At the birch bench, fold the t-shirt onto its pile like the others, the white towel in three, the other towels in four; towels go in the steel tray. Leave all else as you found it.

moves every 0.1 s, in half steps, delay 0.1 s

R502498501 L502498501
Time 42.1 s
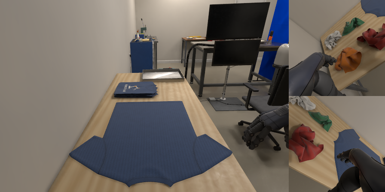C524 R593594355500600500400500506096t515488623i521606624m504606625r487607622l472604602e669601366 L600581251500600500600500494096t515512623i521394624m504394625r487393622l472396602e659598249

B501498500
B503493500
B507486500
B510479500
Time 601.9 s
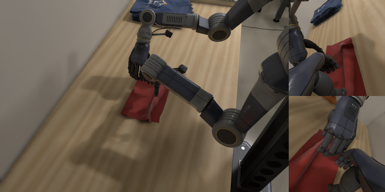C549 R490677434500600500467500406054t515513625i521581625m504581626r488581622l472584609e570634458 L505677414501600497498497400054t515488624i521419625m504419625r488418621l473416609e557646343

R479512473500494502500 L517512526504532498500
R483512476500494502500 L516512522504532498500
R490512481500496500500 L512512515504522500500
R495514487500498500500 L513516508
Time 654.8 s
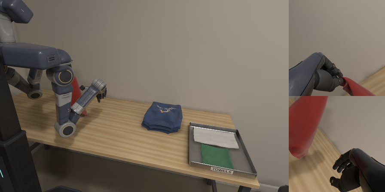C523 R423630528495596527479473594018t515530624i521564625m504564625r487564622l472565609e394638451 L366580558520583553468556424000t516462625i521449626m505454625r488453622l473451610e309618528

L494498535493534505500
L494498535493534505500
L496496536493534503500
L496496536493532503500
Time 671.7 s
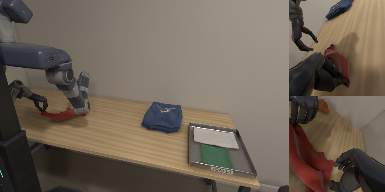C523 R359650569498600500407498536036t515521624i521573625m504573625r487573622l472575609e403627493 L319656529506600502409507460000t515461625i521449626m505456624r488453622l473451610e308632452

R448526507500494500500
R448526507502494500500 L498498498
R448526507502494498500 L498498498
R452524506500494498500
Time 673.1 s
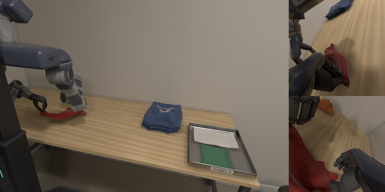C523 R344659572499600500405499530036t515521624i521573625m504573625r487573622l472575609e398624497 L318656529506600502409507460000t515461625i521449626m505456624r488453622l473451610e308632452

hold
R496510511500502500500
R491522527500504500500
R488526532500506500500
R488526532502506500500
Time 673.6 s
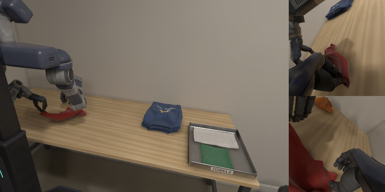C523 R343662576499600500405499532036t515521624i521573625m504573625r487573622l472575609e396622500 L318656529506600502409507460000t515461625i521449626m505456624r488453622l473451610e308632452

R488526532502506500500
R488522530502506500500
R493512517
hold
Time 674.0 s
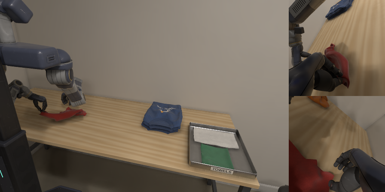C523 R340667583499600500407499536036t515521624i521573625m504573625r487573622l472575609e394618505 L318656529506600502409507460000t515461625i521449626m505456624r488453622l473451610e308632452

hold
hold
R496512501
R491526504500500498500
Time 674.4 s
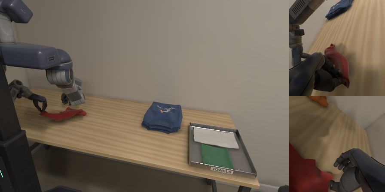C523 R340668583499600501407498536036t515521624i521573625m504573625r487573622l472575609e393618505 L318656529506600502409507460000t515461625i521449626m505456624r488453622l473451610e308632452

R489530504
R491528503
R494524499
R498520498
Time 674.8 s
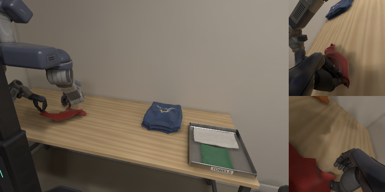C523 R338674584499600500407499536036t515521624i521573625m504573625r487573622l472575609e391616506 L318656529506600502409507460000t515461625i521449626m505456624r488453622l473451610e308632452

R500516498 L503498496
R500514498
R500508498
L500500498
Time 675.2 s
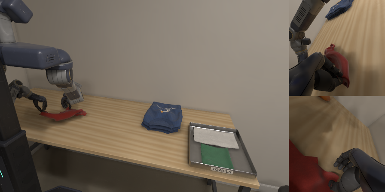C523 R338678584499600501407499536036t515521624i521573625m504573625r487573622l472575609e390616506 L318656529506600502409507460000t515461625i521449626m505456624r488453622l473451610e308632452

hold
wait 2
R500500498
hold
R500500498
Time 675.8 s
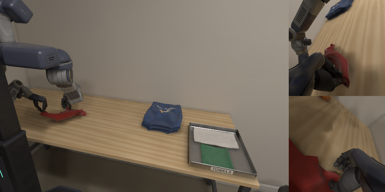C523 R338679584499600501407499536036t515521624i521573625m504573625r487573622l472575609e390616506 L318656529506600502409507460000t515461625i521449626m505456624r488453622l473451610e308632452

hold
hold
R500500498
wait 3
R503498496t500506500i500495500m500495500r500495500l500494500
R505498497
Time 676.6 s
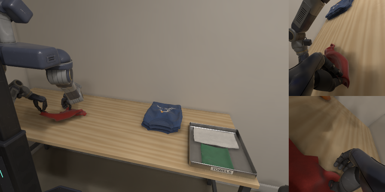C523 R338679584499600501407499536036t515521624i521572625m504572625r487573622l472575609e390616506 L318656529506600502409507460000t515461625i521449626m505456624r488453622l473451610e308632452

R505500495i500495500m500495500r500495500
R505498495t500504500i500495500m500495500r500495500l500495500
R507498495t500504500i500495500m500495500r500495500l500495500
Rt500504500i500495500m500495500r500495500l500495500
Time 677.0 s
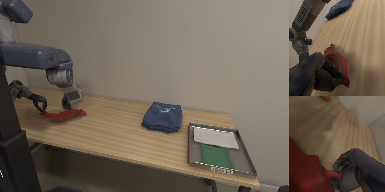C523 R339679584499600501407499536023t515528624i521566625m504566625r487566622l472567609e391617506 L318656529506600502409507460000t515461625i521449626m505456624r488453622l473451610e308632452

R505498497t500504500i500495500m500495500r500494500l500495500
R505498497t500504500i500495500m500495500r500495500l500495500
R507498495t500504500i500495500m500495500r500494500l500495500
Rt500504500i500495500m500494500r500494500l501495500
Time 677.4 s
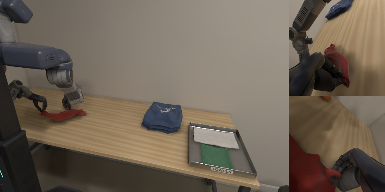C523 R340679583499600501407499536012t515533624i521560626m504559626r487559622l472561609e392618505 L318656529506600502409507460000t515461625i521449626m505456624r488453622l473451610e308632452

R505500497t500504500i500494500m500494500r500494500l501495500
R505500495t499504500i500494500m500494500r500494500l500495500
R505500495t499505500i500494500m500494500r500494500l500495500
R505500497t500505500i500494499m500494500r500494500l500495500
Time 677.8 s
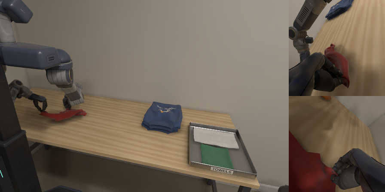C523 R341679583499600501407499536000t515537624i521553626m504552626r487552622l472555609e392618504 L318656529506600502409507460000t515461625i521449626m505456624r488453622l473451610e308632452

R505500497t500505500i500494499m500495500l500495500
R505502495t500507499m500496499
Rt500508499
Rt500507498i499496499m501496498
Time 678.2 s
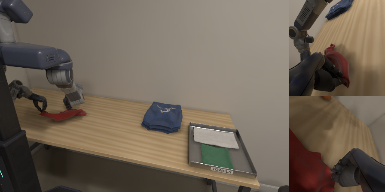C523 R341679583499600501407499536000t515539626i522550626m503549627r487547622l472549609e393618504 L318656529506600502409507460000t515461625i521449626m505456624r488453622l473451610e308632452

Rt501511496i499493497
Rt501515495i498491497m501494497
hold
hold
hold
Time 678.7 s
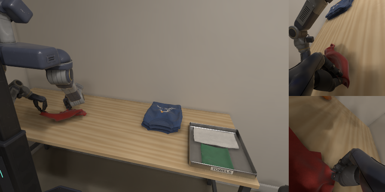C523 R341679583499600501407499536000t514540625i521551626m504549627r487547622l472549609e393618504 L318656529506600502409507460000t515461625i521449626m505456624r488453622l473451610e308632452

R502494498 L500496500
R504484499500502502500 L499494504502500500500
R504476499t502514495 L499490504
R507472497500502502500 L501488504
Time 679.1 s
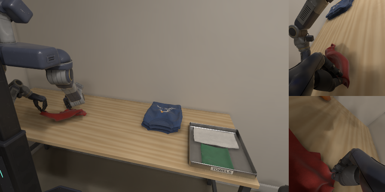C523 R342676583499600501407498537000t514540625i521551626m504549627r487547622l472549609e393619504 L318655530506600503409507460000t515461625i521449626m505456624r488453622l473451610e308632453

R509468496500506502500 L501486504502500498500
R513464498502510502500 L499484504
R514460499502510502500 L499482506500498498500
R517458497502510502500 L501480506
